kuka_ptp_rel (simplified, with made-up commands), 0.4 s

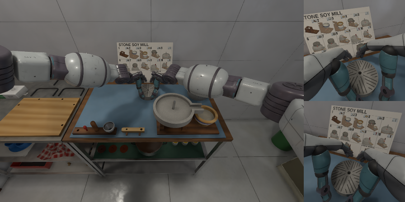R joints 96 31 -90 82 54 -41 72, 875 1 58, -3 42 -91, 100 1 -3, 119, tips 22 -29 142, 30 146 143, 6 146 144. L joints 115 32 -120 83 59 -24 85, 878 53 60, -1 -41 -91, -100 1 1, 119, tips 22 30 142, 30 -146 143, 5 -146 145. Torso joints 472. Base. Head 0 46. Camera 201 0 634, 70 0 -72, 0 -100 0

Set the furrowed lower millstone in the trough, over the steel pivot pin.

R: PTP_REL {A1 -1.27, A2 -0.53, A3 -0.09, A4 -1.23, A5 -0.77, A6 1.05, A7 -0.12}
L: PTP_REL {A1 -1.69, A2 -0.59, A3 -0.23, A4 -1.41, A5 -1.62, A6 1.12, A7 1.01}
SET_torso({t1 1.3})
